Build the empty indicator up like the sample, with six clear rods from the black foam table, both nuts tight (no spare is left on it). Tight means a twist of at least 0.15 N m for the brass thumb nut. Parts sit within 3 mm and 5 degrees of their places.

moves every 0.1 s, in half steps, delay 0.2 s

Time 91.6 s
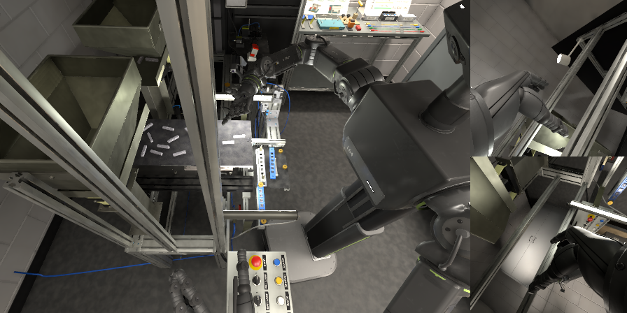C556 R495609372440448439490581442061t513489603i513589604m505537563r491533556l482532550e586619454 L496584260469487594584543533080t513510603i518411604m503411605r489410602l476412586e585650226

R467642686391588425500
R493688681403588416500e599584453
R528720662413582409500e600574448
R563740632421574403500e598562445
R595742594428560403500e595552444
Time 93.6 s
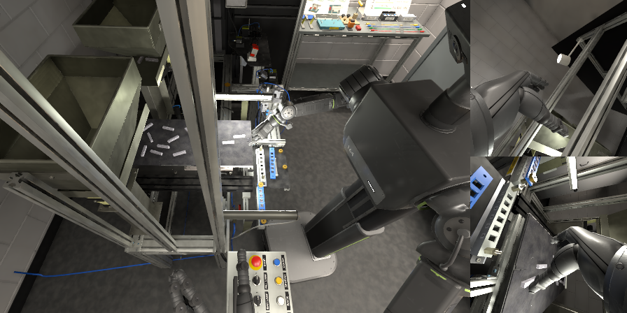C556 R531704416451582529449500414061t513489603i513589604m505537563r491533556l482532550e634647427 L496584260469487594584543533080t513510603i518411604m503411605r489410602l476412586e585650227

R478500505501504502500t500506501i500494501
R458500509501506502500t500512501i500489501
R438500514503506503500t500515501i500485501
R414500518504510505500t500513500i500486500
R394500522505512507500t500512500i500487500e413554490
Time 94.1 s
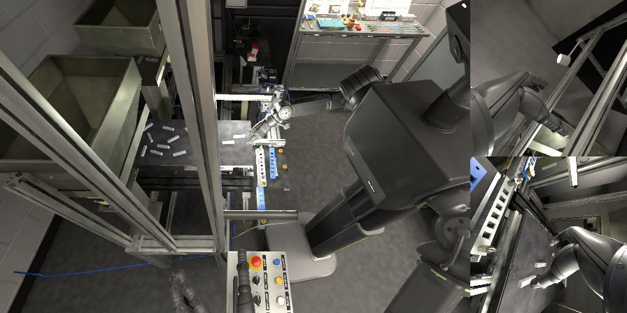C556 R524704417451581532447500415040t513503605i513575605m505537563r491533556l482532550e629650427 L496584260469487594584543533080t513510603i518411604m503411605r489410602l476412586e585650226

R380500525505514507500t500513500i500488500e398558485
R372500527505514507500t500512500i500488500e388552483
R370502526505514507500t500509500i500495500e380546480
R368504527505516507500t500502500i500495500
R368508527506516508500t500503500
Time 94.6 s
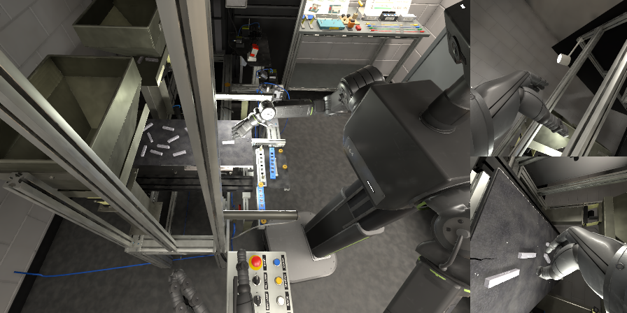C556 R499705422451578538439501421016t513519605i513559605m505537563r491533556l482532550e609661425 L496584260469487594584543533080t513510603i518411604m503411605r489410602l476412586e585650226

R368510527508516508500t500503499i500496499
R368512527508514508500t501515496i502486496m500500498r500501498l500500498
R368514527507514506500t500502500i500498500m501500500r500501500l500500499
R373516524505514507500t501508498i501492498m500500499r500501499l500501499
R383516522505514507500t499494502i498507502m500500501r500500501l500500501
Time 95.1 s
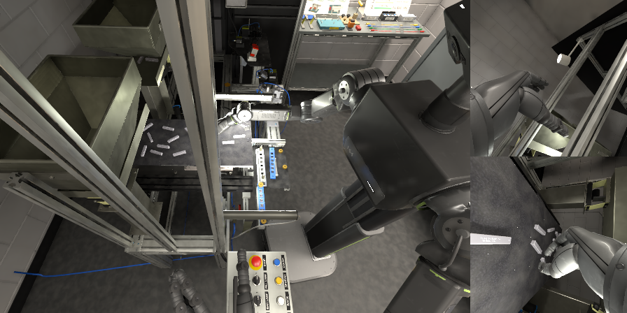C556 R473708428452575547431501428004t513527603i514551604m505536562r492534555l482533549e584664419 L496584260469487594584543533080t513510603i518411604m503411605r489410602l476412586e585650226

R397516518505512507500
R411514516505510507500
R429516513504508505500
R447516510503506503500i500501500
R468518507
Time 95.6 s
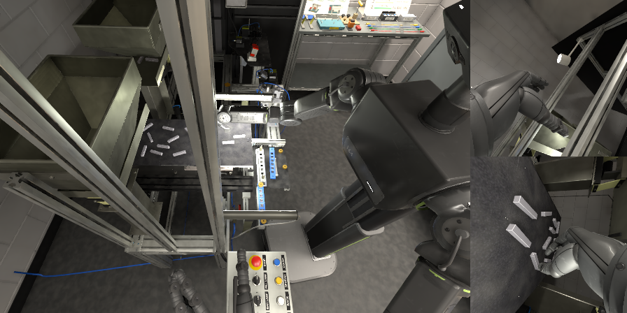C556 R453712432453572552426500433011t512523605i513556605m505537562r492534556l482533550e562659413 L496584260469487594584543533080t513510603i518411604m503411605r489410602l476412586e585650226

R486516504
hold
hold
R502500499
hold
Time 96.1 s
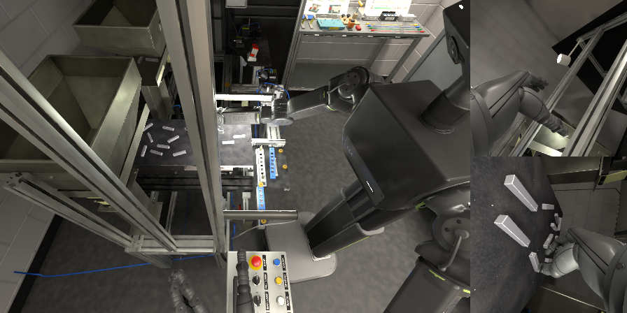C556 R450714433454571553425501434011t512522605i513556605m505537562r492534556l482533550e555656411 L496584260469487594584543533080t513510603i518411604m503411605r489410602l476412586e585650226

R502498499
hold
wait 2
R506496499
hold
hold
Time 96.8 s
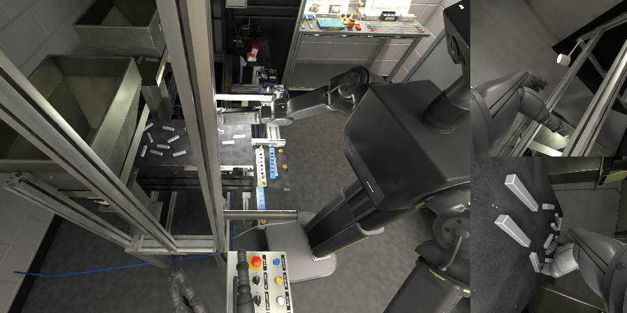C556 R450714433454571553425501434011t512522605i513556605m505537562r492534556l482533550e555656411 L496584260469487594584543533080t513510603i518411604m503411605r489410602l476412586e585650226

R504496498
hold
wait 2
R498506501
R493514503498502501500
R489524505
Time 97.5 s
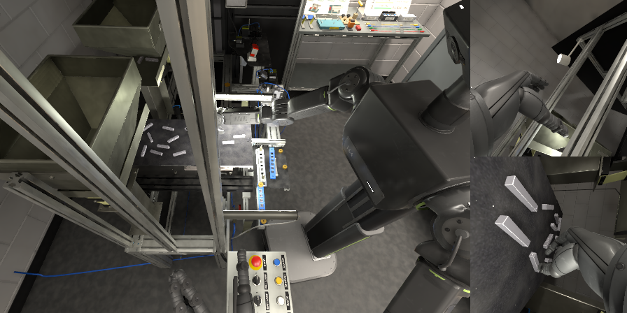C556 R450714433454571553425501434011t512522605i513556605m505537562r492534556l482533550e555656411 L496584260469487594584543533080t513510603i518411604m503411605r489410602l476412586e585650226

R489528505
R493526505501502502500
R497520503t500504500i500497500
R502512499t500506500i500495500
R504506498t500506500
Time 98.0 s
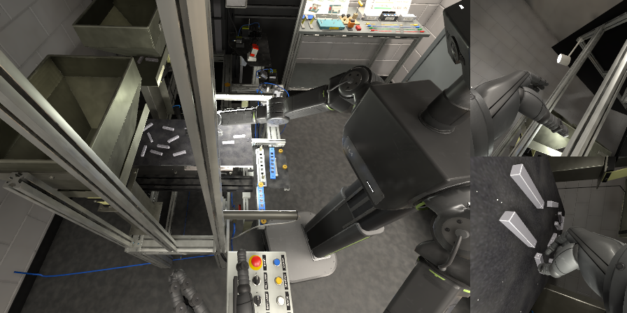C556 R448720434454571553424500435010t512523605i513555605m505537562r492534556l482533550e547652408 L496584260469487594584543533080t513510603i518411604m503411605r489410602l476412586e585650226

Rt500506500i500495500
Rt500505500i501495500
Rt500501500
Rt501505498i501495498r500500499
Rt501510496i501491496m500500498r500500498l501501498
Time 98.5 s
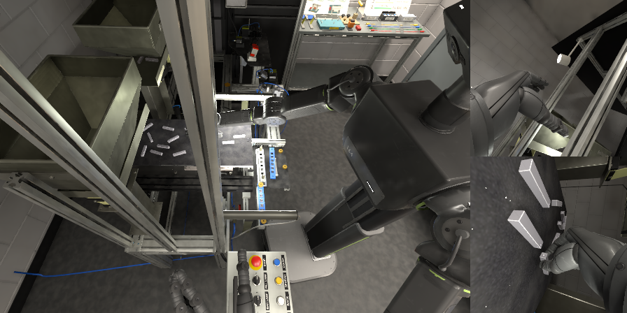C556 R448721434454571554424500435002t512529605i513550606m505537562r492534556l482533550e545650406 L496584260469487594584543533080t513510603i518411604m503411605r489410602l476412586e585650226

Rt502514495i502488495m500500497r500500497
R503490501l501500498
R504478500t501510497i501490497m500500497r500500498l500500498
R509462496497500499500t501508497i501492497r500500498
R521448489492502497500t501505499i501495499m500500497r500500498l500500498
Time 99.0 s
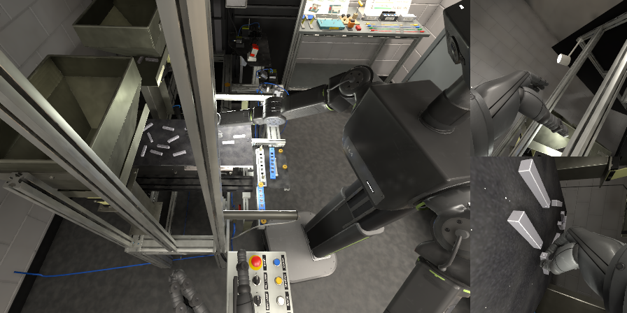C556 R448720434454571554424500435000t512530604i513550605m505537559r492534553l482533548e546651407 L496584260469487594584543533080t513510603i518411604m503411605r489410602l476412586e585650226

R540444476482506493500r500500498
R564446466472512490500t501507498i501493498m500500497r500501498l500501498
R580454459464516487500t501509497i501492497
R590464457459518485500t501510497i501491497m500500498r500501498l500501498
R592470456457518486500t501511496i502490496m500501498
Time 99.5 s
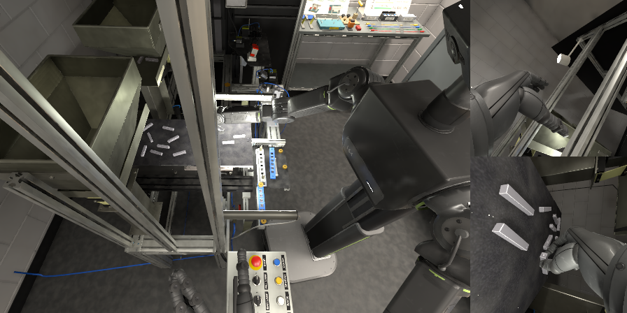C556 R456711429460579546421496438001t513530605i513550605m505537555r492535550l482534545e562659415 L496584260469487594584544533080t513510603i518411604m503411605r489410602l476412586e585650226

R591476454456518484500t501512496i502489496r500501498e579530501
R591478454456516484500l500501499e575528496
R592480451456516484500m500500499
R592482451456516484500
R592484451453516483500
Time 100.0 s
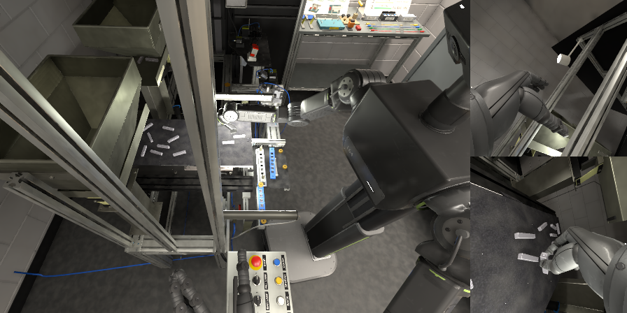C556 R472707420472592527414489449001t512530604i514549605m505538553r492536547l482535543e579665416 L496584260469487594584543533080t513510603i518411604m503411605r489410602l476412586e585650226

R593486453453516483500
R593488453453516483500
R592490451456516484500
R592492451456516484500
R592492451456516484500
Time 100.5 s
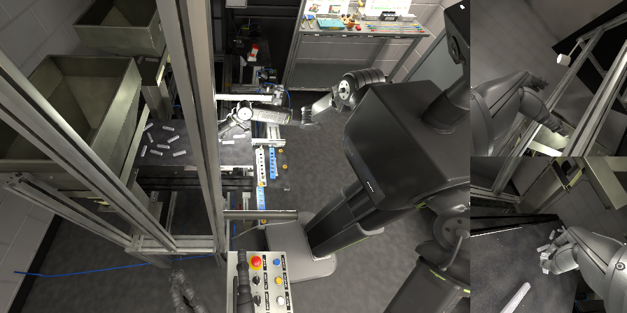C556 R491704410484599501408486463001t512530604i514549605m505538553r492536547l482535543e594668414 L496584260469487594584543533080t513510603i518411604m503411605r489410602l476412586e585650226

R592494451453516483500
R593496453453516483500e573506462
R593498453453516483500
R593500453454516485500
R594502451454516485500e583490475
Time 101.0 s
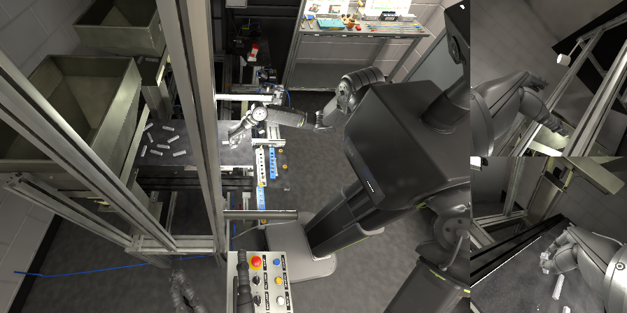C556 R509703400493596474403487478001t512530604i514549605m505538553r492536547l482535543e609670408 L496584260469487594584544533080t513510603i518411604m503411605r489410602l476412586e585650226

R594504451454516485500e586480487
R593506453454516485500e588470501
R591512454456514484500e584460512
R588518458459514485500e578456514
R576530463464512487500e564462512
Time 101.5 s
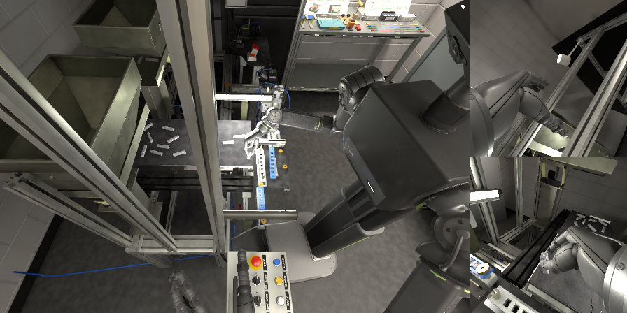C556 R527703390498585447401493493001t512530604i514549605m505538553r492536547l482535543e626666405 L496584260469487594584543533080t513510603i518411604m503411605r489410602l476412586e585650226

R560544472472510490500t502510497i501490497e542472512
R540552481480506493500t502506498i500494498e520484511
R522556490489504496500t502505499i500495499m500500501r500500501l501499501
R512548497m500499502
R504536500i501495498m500499503r500500502l501499502
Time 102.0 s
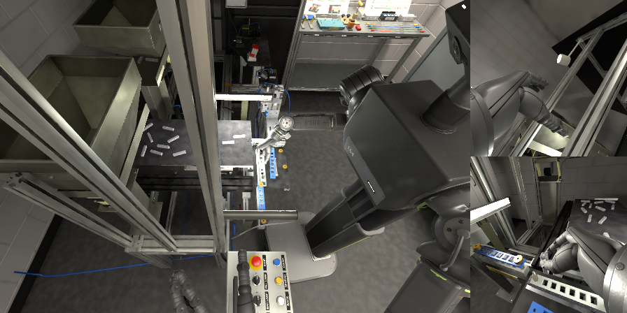C556 R540710383500572430400500500001t513530604i513550605m505538553r492536547l482535543e634661407 L496584260469487594584543533080t513510603i518411604m503411605r489410602l476412586e585650226

R503522501t501506498i501493497
Rt500505498i501494498l500500501
R503504501
Ri501495499
hold
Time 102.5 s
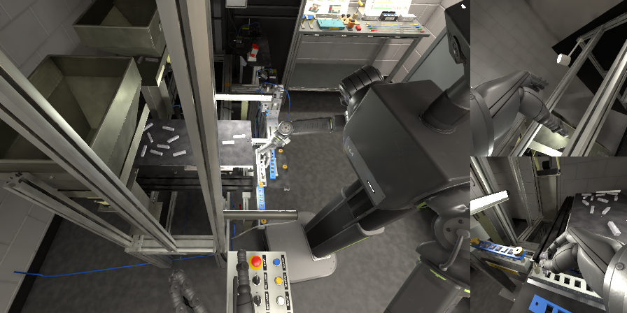C556 R541716382500571429400501501001t513530604i513550605m505537556r492536549l482534545e633662406 L496584260469487594584543533080t513510603i518411604m503411605r489410602l476412586e585650226

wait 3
R500500500
hold
hold
R501500502
hold
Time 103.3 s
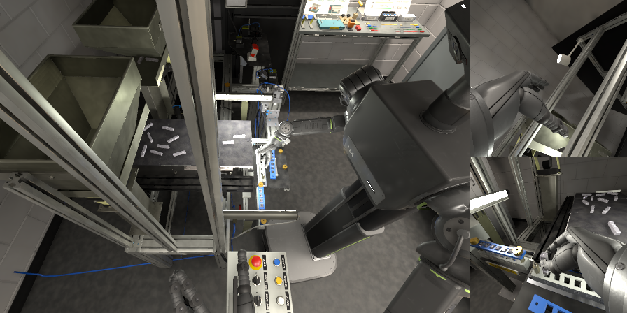C556 R541716382500571430400501501001t513530604i513550606m505537556r492536550l482534545e633662406 L496584260469487594584543533080t513510603i518411604m503411605r489410602l476412586e585650226

hold
R503502501501500502500
R504504500502502506500
R507508501503504507500
R507510501504504509500e510496493
R507510501501504508500e508494503
R504508500501502506500e504492514
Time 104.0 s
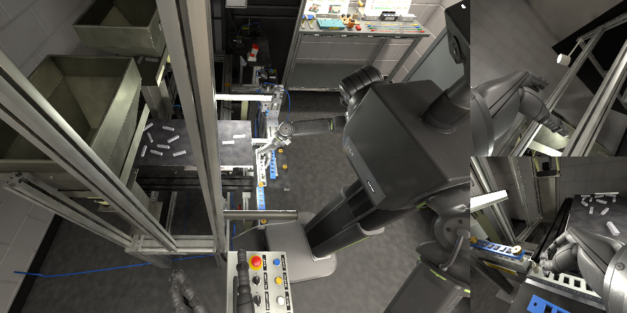C556 R541718383496572431400497503001t513530604i513550606m505537556r492536550l482534545e634662405 L496584260469487594584543533080t513510603i518411604m503411605r489410602l476412586e585650226

R504506500e500494515
R503508501
R503510501
R503512501
R503512501
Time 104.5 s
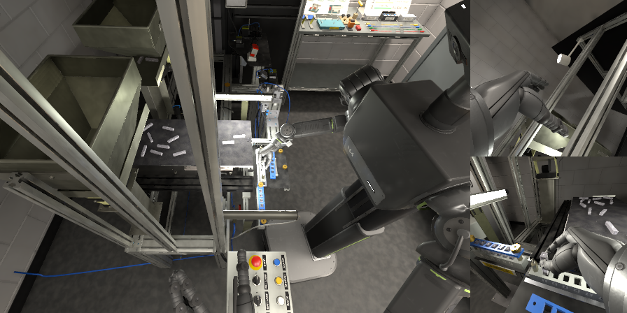C556 R541719383494572431400495503001t513530604i513550606m505537556r492536550l482534545e634661407 L496584260469487594584543533080t513510603i518411604m503411605r489410602l476412586e585650226

R503512501
R503512501
R502514499
R502514499
R500514500
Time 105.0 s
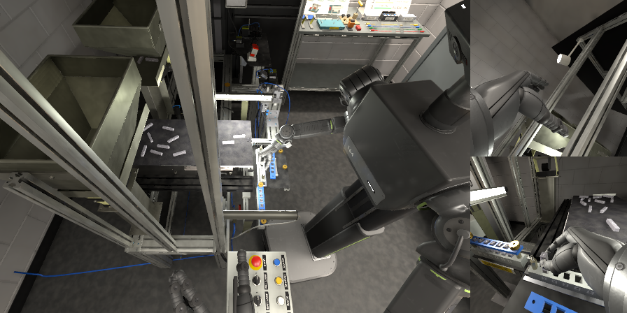C556 R541722383494572431400495503001t513530604i513550606m505537556r492536550l482534545e634662406 L496584260469487594584543533080t513510603i518411604m503411605r489410602l476412586e585650226

R501512502
R503512501
R503510501
hold
hold
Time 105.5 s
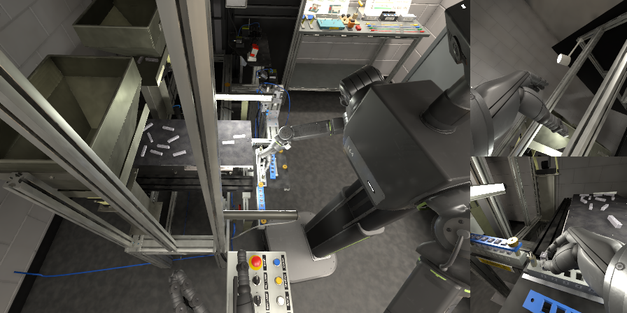C556 R541724383494572431400495503001t513530604i513550606m505537556r492536550l482534545e633663405 L496584260469487594584543533080t513510603i518411604m503411605r489410602l476412586e585650226

hold
Rt500503499
R503498501t500501500i500498500
Rt500499500i500501500
Rt500499500i500502500
Rt500498500i500502500
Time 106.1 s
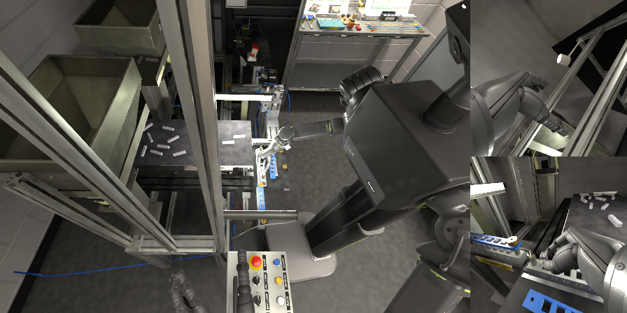C556 R541725383494572431400495503003t513528604i513551606m505537556r492536550l482534545e632663405 L496584260469487594584543533080t513510603i518411604m503411605r489410602l476412586e585650226

Rt500498500i500503500
Rt500496500i499505500m500500501r500500501l500500501
Rt500496500i499504500m500499503r500498503
Rm500500504r500499504
Rt500498500m500500504r500499504l500500501
R500492500m500501503r500500502l500500501
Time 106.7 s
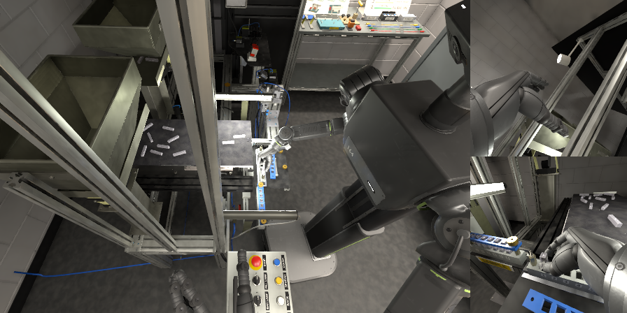C556 R541725383494572431400495503010t513524604i513556606m505536559r492534552l482534546e633663405 L496584260469487594584543533080t513510603i518411604m503411605r489410602l476412586e585650226

R500480500m500500502r500500502l500500501
R500462504500502500500m500500502l500500501
R498448512502508499500l500500501
R495442524502518499500l500500501
R490448537501530497500l501499502
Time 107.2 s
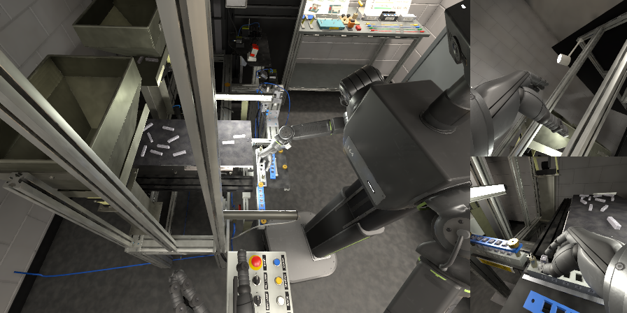C556 R541720383494572431400495504011t513523604i513557606m505536562r492534555l482534547e634661407 L496584260469487594584543533080t513510603i518411604m503411605r489410602l476412586e585650226

R485458550503542497500
R481470556502548495500l500500501e522490490
R480476559502550495500l500499501e518492490
R480478561502550495500e513496484
R480478561503550497500e510506467
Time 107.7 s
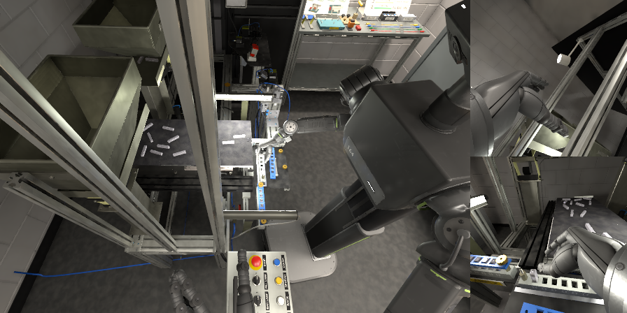C556 R537712392479574436405498530011t513523604i513557606m505536562r492534555l482533549e639658406 L496584260469487594584543533080t513510603i518411604m503411605r489410602l476412586e585650226

R480482561505550496500e503516451
R480486559505550496500e495524439
R480490559505552496500e486530432
R478492560505552496500e478532429
R479496562504552494500e470536430
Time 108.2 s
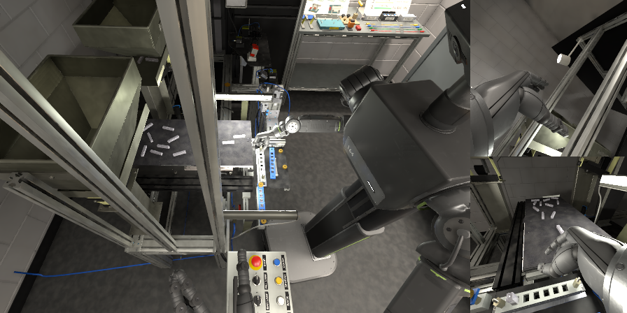C556 R532709405461576448420500560011t513523604i513557606m505536562r492534555l482532550e640661398 L496584260469487594584543533080t513510603i518411604m503411605r489410602l476412586e585650226

R478498560504550494500e460536432
R480502559504552494500e454536435
R480504559504552494500e447534438
R480508559504552494500e440532441
R479510557504550494500e437530449
